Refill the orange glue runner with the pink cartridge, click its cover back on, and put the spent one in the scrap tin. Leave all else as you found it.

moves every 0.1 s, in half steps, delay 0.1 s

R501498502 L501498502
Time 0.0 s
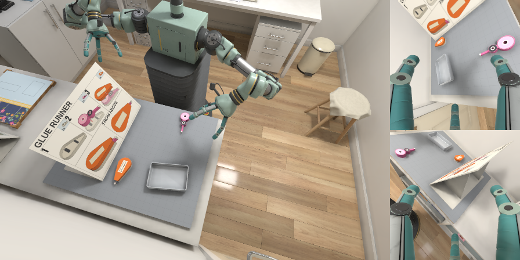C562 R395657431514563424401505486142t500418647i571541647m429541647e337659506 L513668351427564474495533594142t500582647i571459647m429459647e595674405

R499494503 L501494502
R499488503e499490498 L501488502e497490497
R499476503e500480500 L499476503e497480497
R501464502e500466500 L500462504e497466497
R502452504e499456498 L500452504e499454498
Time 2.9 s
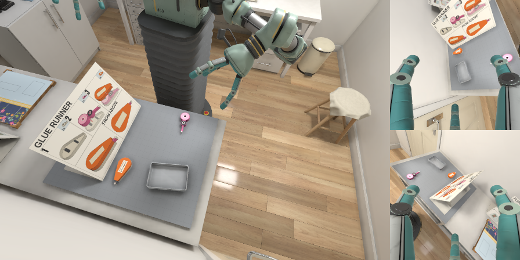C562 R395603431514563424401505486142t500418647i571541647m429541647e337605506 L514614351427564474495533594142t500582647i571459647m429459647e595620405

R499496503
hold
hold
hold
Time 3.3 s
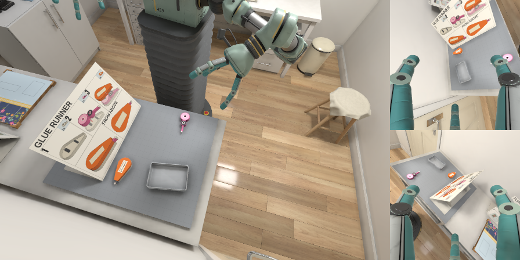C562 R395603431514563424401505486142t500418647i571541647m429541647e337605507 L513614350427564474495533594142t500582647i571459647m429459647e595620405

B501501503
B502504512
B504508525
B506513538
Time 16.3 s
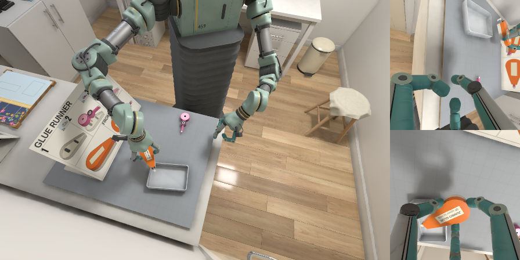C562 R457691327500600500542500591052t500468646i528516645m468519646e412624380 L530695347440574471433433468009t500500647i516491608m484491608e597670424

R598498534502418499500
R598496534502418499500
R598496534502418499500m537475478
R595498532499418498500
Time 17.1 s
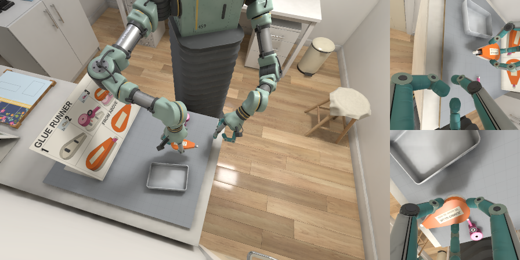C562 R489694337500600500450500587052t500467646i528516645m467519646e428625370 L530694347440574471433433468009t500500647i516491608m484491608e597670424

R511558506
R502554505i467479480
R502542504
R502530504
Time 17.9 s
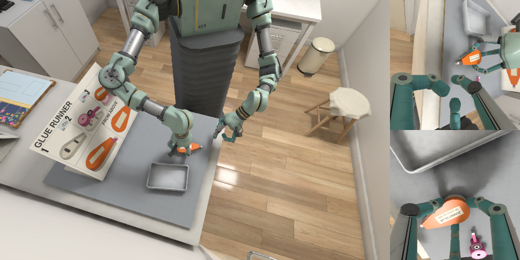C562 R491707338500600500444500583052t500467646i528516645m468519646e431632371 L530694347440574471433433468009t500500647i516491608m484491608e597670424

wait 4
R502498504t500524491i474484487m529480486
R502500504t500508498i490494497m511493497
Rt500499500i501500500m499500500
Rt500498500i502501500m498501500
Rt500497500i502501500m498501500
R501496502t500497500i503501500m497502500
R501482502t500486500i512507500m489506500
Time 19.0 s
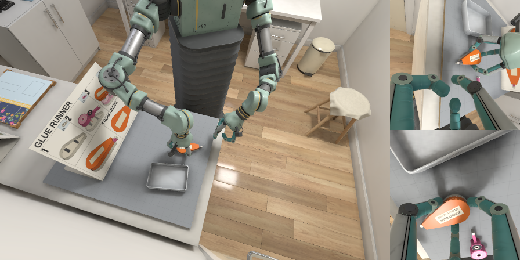C562 R491708338500600500444500583059t500464646i531517646m465520646e431632371 L530695347440574471433433468009t500500647i516491608m484491608e597670424

R503464503t500479500i518511500m483510500
R512456503t500474500i523514500m478512500
R522458506t500478500i521512500m481511500
R533472505t500486500i514508500m489506500
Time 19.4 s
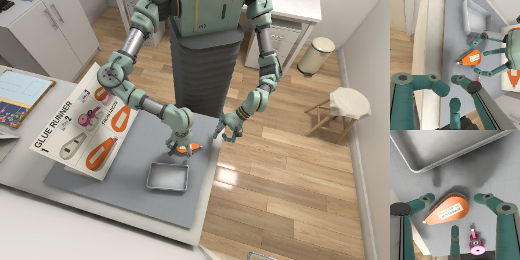C562 R492703338500600500444500583103t500440647i550529647m447531647e431629370 L530694347440574471433433468009t500500647i516491608m484491608e597670424

R535484504
R526494504
hold
hold
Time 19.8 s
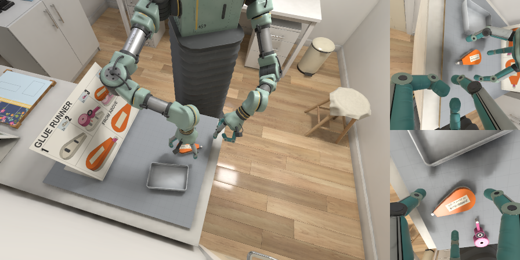C562 R497700338500600500444500583123t500431647i560535647m440535647e435629369 L530695347440574471433433468009t500500647i516491608m484491608e597670424

hold
hold
hold
hold
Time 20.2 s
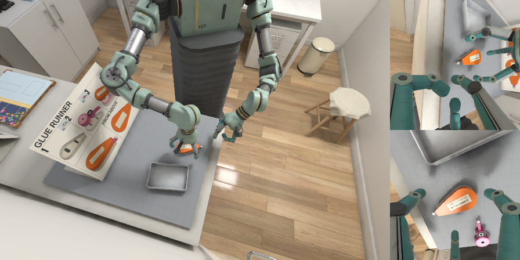C562 R497700338500600500444500583123t500430647i560535647m440535647e435629369 L530694347440574471433433468009t500500647i516491608m484491608e597670424

R502512505t500506500i496498500m504498500
R503528507498500501500
R503536507i496498500
R502532505i496497500m504498500
R502520504t500501500i495497500m504498500
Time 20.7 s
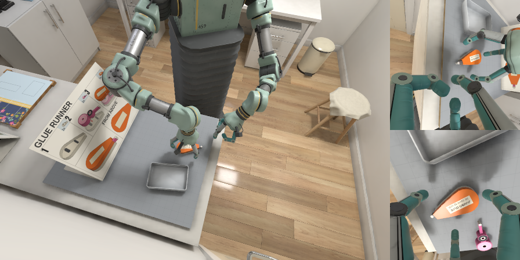C562 R498705339500600500444500583114t500436647i557533647m443533647e435632369 L530695347440574471433433468009t500500647i516491608m484491608e597670424

Rt500501500m504498500
Rt500502500i495498500m504498500
Rt500503500i495498500m504498500
Rt500503500i499500500m504497500
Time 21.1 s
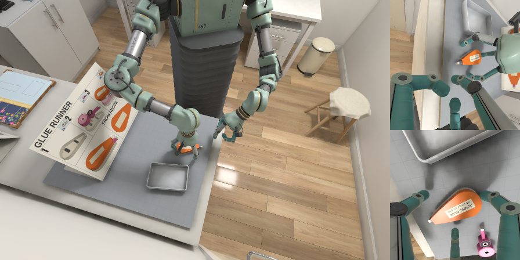C562 R498707339500600500444500583106t500438647i552530646m448531647e436633369 L530694347440574471433433468009t500500647i516491608m484491608e597670424

Rt500504500m504497500
Rm504497500
Rt500503500m504498500
Rt500503500i501500500m504498500
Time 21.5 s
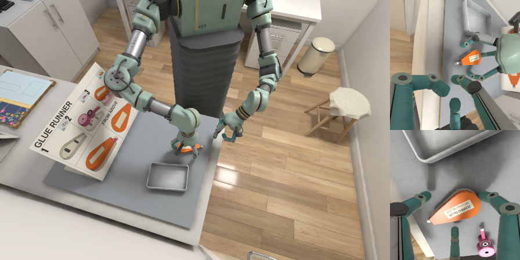C562 R498707339500600500444500583099t500442647i551530646m452527647e436633369 L530694347440574471433433468009t500500647i516491608m484491608e597670424

Rt500504500m504498500
Rm504498500
Rt500503500m504498500
Rt500503500m504498500
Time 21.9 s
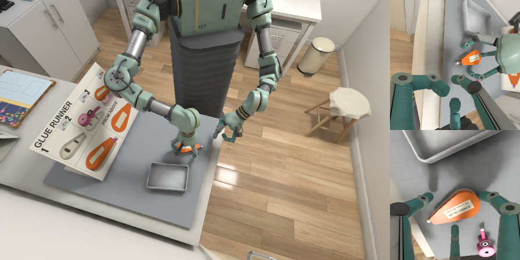C562 R498707339500600500444500583093t500446647i552530647m457525647e436633369 L530694347440574471433433468009t500500647i516491608m484491608e597670424

Rm504497500
Rt500503500m504497500
Rt500504500m504497500
Rt500504500m504498500
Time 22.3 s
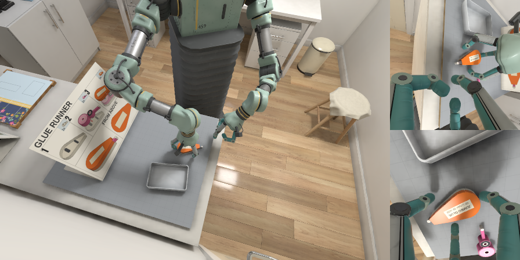C562 R498707339500600500444500583087t500449647i552530647m461522647e436633369 L530694347440574471433433468009t500500647i516491608m484491608e597670424

Rt500505500m505498500
Rt500505500m505498500
Rt500505500m505498500 L499498503
Rt500505500m504497500 L490504498
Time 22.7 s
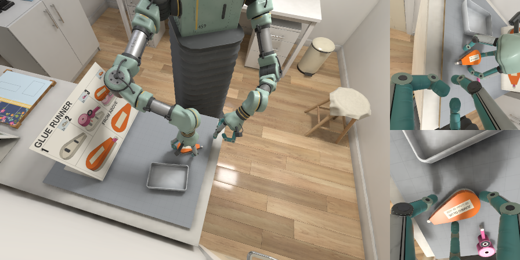C562 R498707339500600500444500583079t500455647i552530647m466520647e436633369 L530695347440574471433433468009t500500647i516491608m484491608e597670424

Rt500505500m504497500 L477510493
Rt500505500m504497500 L464514487
Rt500505500m505497500 L458516484e471490478
Rt500505500m505497500 L456518484e470488476
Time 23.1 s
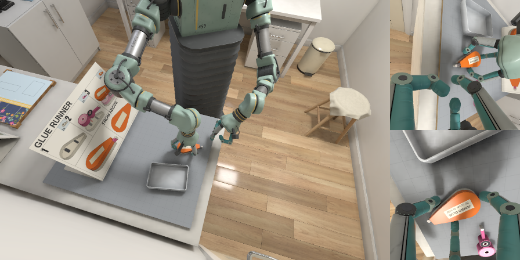C562 R498707339500600500444500583072t500461647i552530647m471517647e436633369 L525697345439574471433433468009t500500647i516491608m484491608e593670422

Rt500505500m505497500 L458518484
Rt500505500m500500499 L464516487
R501498502t500505500m499501500 L472510491500498500500
Rt500502500 L485506496
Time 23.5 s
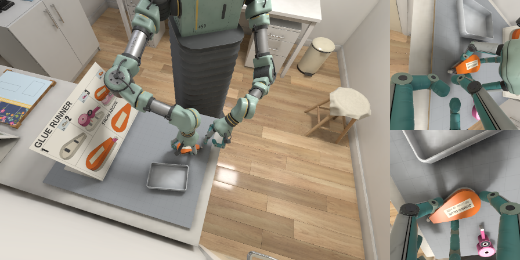C562 R498707339500600500444500583067t500467647i552530646m473515646e436633369 L518701342440574471433433468009t500500647i516491608m484491608e588669419

Rt500511496i483491499m516491494
R502498504t500522491i467481495m530483485
Rt500530485i456475488m538478475
hold
Rm536479476
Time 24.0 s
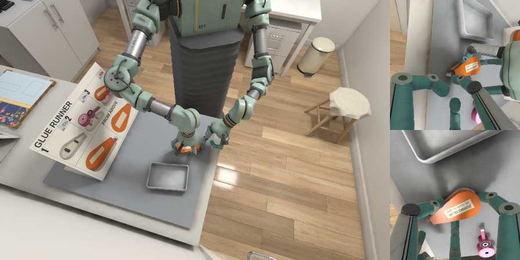C562 R498707339500600500444500583060t500470646i549527647m476514646e436633369 L517701341440575471433433467009t500500647i516491608m484491608e587669419

Rt500528487
Rm536478476
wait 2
L497506499
L493514494
L493520494
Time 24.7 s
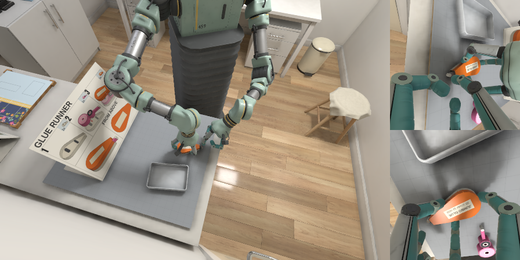C562 R498707339500600500444500583060t500470645i549527646m476515646e436633369 L517702341440575471433433467009t500500647i516491608m484491608e586669419

L496518495
L498516501
Ri458477488m535477476 L501514502
R499492503501500493500 L502510504
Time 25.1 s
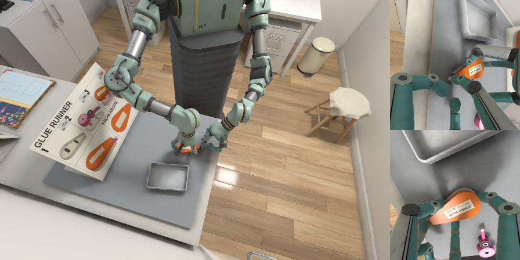C562 R498707339500600500444500583060t500470645i549527647m476515646e436633369 L516705340440575471433433467009t500500647i516491608m484491608e584669419

R497488503501500487500
R497484503501500482500
R498480501500500485500 L502500504
R501476502500500489500 L502502504
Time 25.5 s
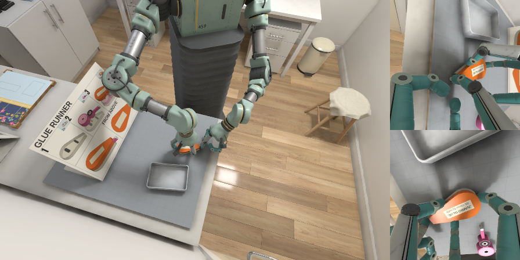C562 R497707339506600500444503583060t500470646i547528646m475514646e432633371 L516706340440574471433433468009t500501647i516491608m484491608e584670419

R499478503i461476488m537478475
hold
hold
hold
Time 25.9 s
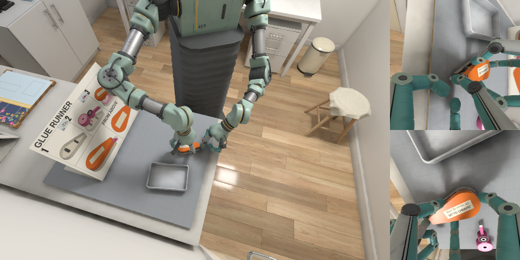C562 R497703339510599500444505583060t500470646i548527646m475514646e430632372 L516707340440574471433433467009t500500647i516491608m484491608e584670419

hold
hold
hold
hold
R499480503500498504500 L504484505
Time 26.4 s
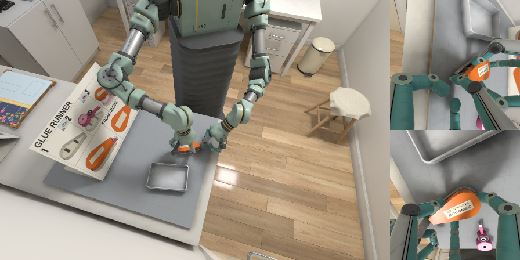C562 R497703339510599500444505583060t500470646i548527646m475514646e430632372 L516707340440575471433433467009t500500647i516491608m484491608e584670419

R497462503500498511500 L510472507
R486446508498498516500 L525458513
R470448516499498518500 L540454522
R441466526 L555454530e551496512
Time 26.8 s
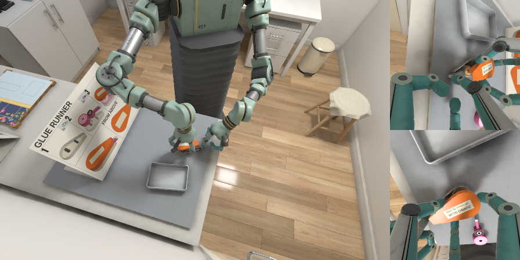C562 R495697340503600500443501582060t500470646i548527646m475514646e430627370 L519702341440575471433433467009t500500647i516491608m484491608e589669419

R418488536501498506500 L558458533e554498518
R400506542 L552466529
R397514545 L541474524
R405520542 L526484515
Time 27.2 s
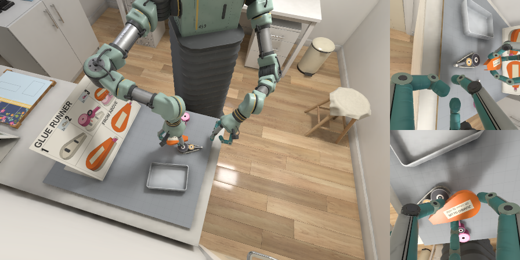C562 R479696346500600500442500582060t500470646i548527646m475514646e417625376 L528696346440574471433433467009t500500647i516491608m484491608e598668423

R419528535
R445540524
R472548515 L501496502
R492546506
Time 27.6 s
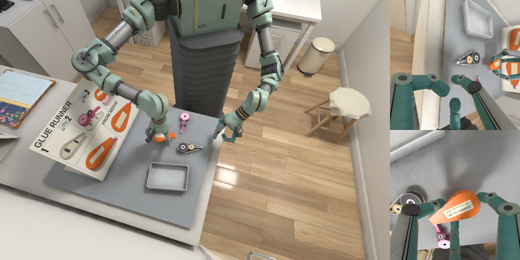C562 R467703350500600500442500581060t500470646i548527646m475514646e408626383 L530695347440575471433433467009t500500647i516491608m484491608e599668423

R500538504
R501526502
R501520502
R501510502
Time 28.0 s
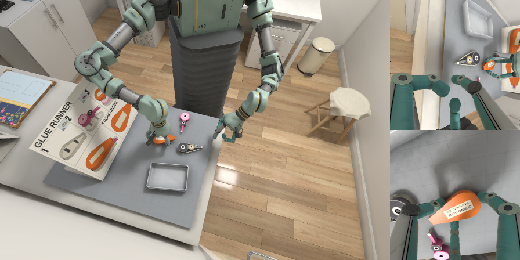C562 R467709350500600500442500581060t500470646i548527646m475514646e409629383 L530695347440575471433433467009t500500647i516491608m484491608e599668423

hold
hold
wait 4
R502498504t500514495i479487497m520487490
Rt500501500i500500501m501500500
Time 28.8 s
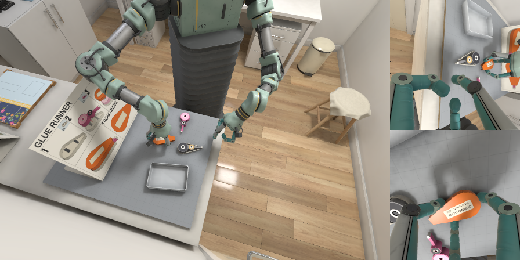C562 R467710350500600500442500582060t500469646i548527646m475514646e409630383 L529695347440575471433433467009t500500647i516491608m484491608e599668423

R502496504t500499500i501501500m499501500
Rt500498500i502502500m497502500
Rt500497500i502502500m497502500
R502494504t500489500i505503500m490506500
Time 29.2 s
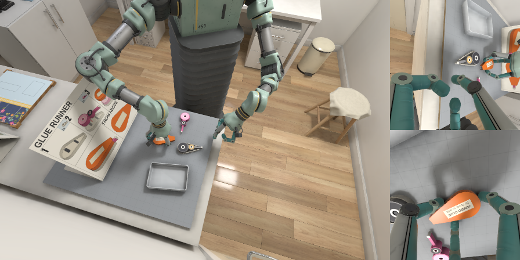C562 R467710350500600500442500582067t500466646i551529647m472515646e409630383 L529695347440575471433433467009t500500647i516491608m484491608e599668423

R502480504t500488500m485509500
R501464502i503502500m488507500
R504442500i499499500m494504500
R512432497i496498500m499501500
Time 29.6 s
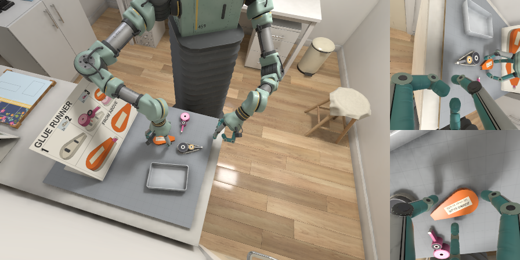C562 R467705350500600500442500581087t500455646i555531647m460523646e408627383 L529695347440575471433433467009t500500647i516491608m484491608e599668423

R536434487500502500500i494497500
R560450473500504500500i494496500
R583470461500506500500i494496500
R591488458500508500500i494496500
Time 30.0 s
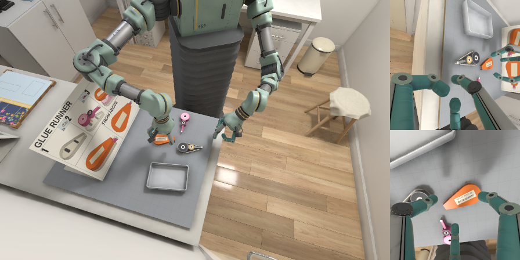C562 R476696346500600500444500583082t500454646i548527647m460523646e414625378 L529695347440575471433433467009t500500647i516491608m484491608e599668423

R586496462i494497500
R574498470498506501500i494497500
R558498477498504501500
R541498484i497498500
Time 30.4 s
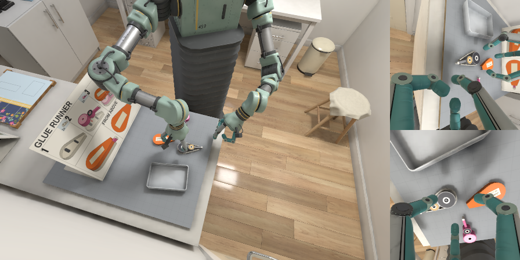C562 R489696340500600500447500585077t500454646i542524647m460523646e427626371 L530695347440575471433433467009t500500647i516491608m484491608e599668423

R523498492
hold
R503498501
hold
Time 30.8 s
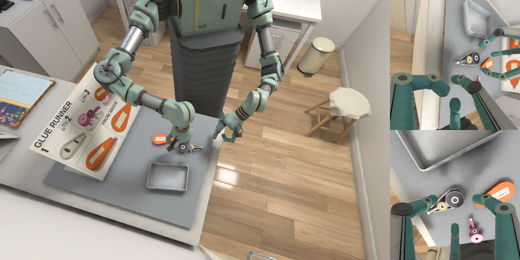C562 R492696338500600500447500585076t500454646i540523647m460523646e430626370 L529695347440575471433433467009t500500647i516491608m484491608e599668423

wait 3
R502510504t500505501i496498500m504498500 L485504500
R502526504 L466514497
R501540502i495498500m504498500 L443524494
R499546503t500505500i495497500m504497500 L431530493
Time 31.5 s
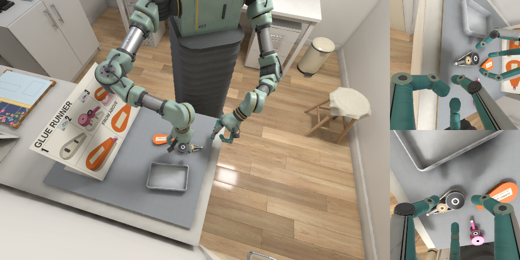C562 R492700339500600500447500585068t500459647i537521647m463521646e430629370 L525697346440574471433433467009t500500647i516491608m484491608e595669422

R501542502t500506500m504497500 L422530493
R502534504t500506500i496497500m504497500 L425532494e442500482
R502518504t500506500i495497500m504498500 L442532493e452498486
Rt500506500i495497500m504498500 L463534495
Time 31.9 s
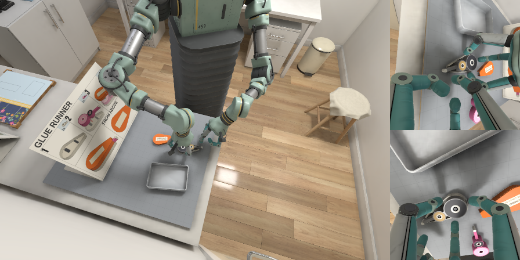C562 R492707338500600500447500585057t500465647i532518647m467519647e431632371 L512703344440575471433433467009t500500647i516491608m484491608e585670420

Rt500506500i495497500m504498500 L483530496
Rt500506500i495497500m504498500 L493524499
Rt500506500i495497500m504498500 L500514500
Rt500506500i495497500m504498500
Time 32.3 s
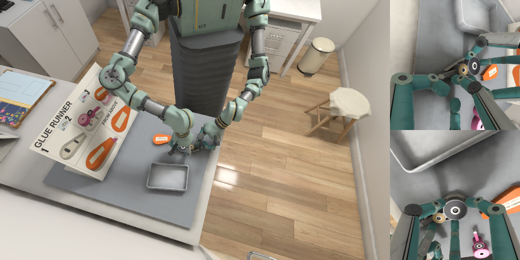C562 R492707338500600500447500585046t500472647i527515647m471517647e431632371 L509708343440574471433433468009t500500647i516491608m484491608e582670420

Rt500504499i496498499m503498499
Rt500510496i489493495m512493496 L502500504
Rt500515493i481489491m519489492
Rt500518492i479487489m522487490
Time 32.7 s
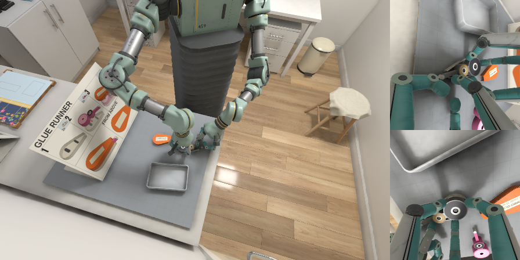C562 R492707339500600500447500585045t500473647i526515647m471517647e431632371 L509708343440574471433433468009t500500647i516491608m484491608e582671420

R501494502
R501492502
R501488502
R501482502 L502498505
R501468502 L507488510
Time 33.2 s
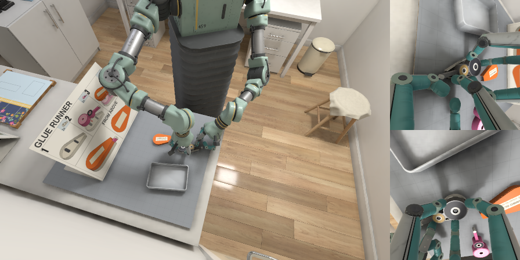C562 R492706338500600500447500585040t500475646i524513646m473516646e431632371 L509708343440574471433433468009t500500647i516491608m484491608e582671420

R501456502i482490491 L514476518
R499440498500502500500 L531464517
R495432489 L548460516
R479442463500504500500i482490492 L559458511
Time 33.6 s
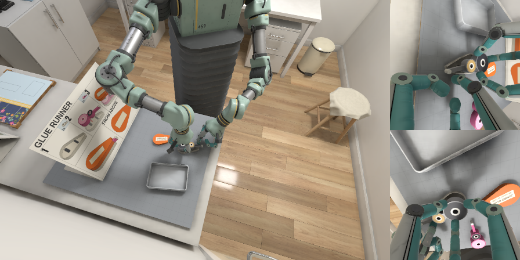C562 R491697338500600500448500585040t500475646i523514646m473516646e430627370 L513704345440575471433433467009t500500647i516491608m484491608e588670421

R462462438500506500500 L565460509
R447486414500508500500 L566462506
R440502404500508500500 L562466506
R439510402500508500500 L551470506
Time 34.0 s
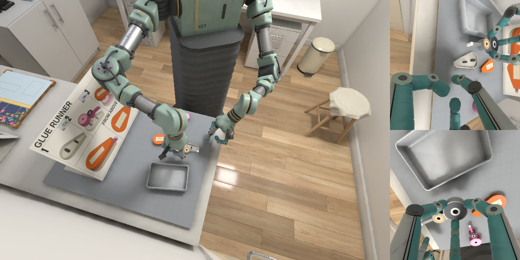C562 R484694324500600500451500587040t500475646i523514646m473516646e430623369 L525697346440575471433433467009t500500647i516491608m484491608e597667422

R442512408498508501500 L538478507
R449510420498506501500 L524484505
R457508432498506501500
R469504448
